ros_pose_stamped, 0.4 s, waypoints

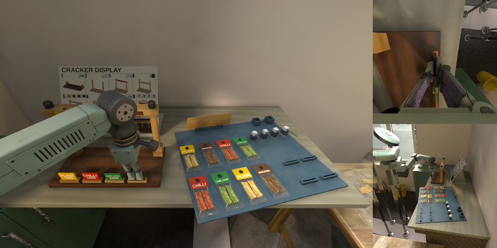R 597 13 61, 0 0 -100, -94 35 0, 4. Base. Head -20 36. Camera 238 -30 493, 76 -28 -59, -34 -94 0
pose: {position: {x: 0.5970, y: 0.0126, z: 0.0606}, orientation: {x: -0.569, y: 0.822, z: 0.001, w: 0.002}}
gripper: {position: 0.0039}
base: {forward: 0.0000, left: 0.0000, turn_left: 0.000}
head: {pan: -0.349, tilt: 0.628}

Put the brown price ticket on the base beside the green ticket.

pose: {position: {x: 0.5970, y: 0.0126, z: 0.0586}, orientation: {x: -0.569, y: 0.822, z: 0.001, w: 0.002}}
gripper: {position: 0.0000}
base: {forward: 0.0001, left: 0.0001, turn_left: 0.000}
head: {pan: -0.352, tilt: 0.628}
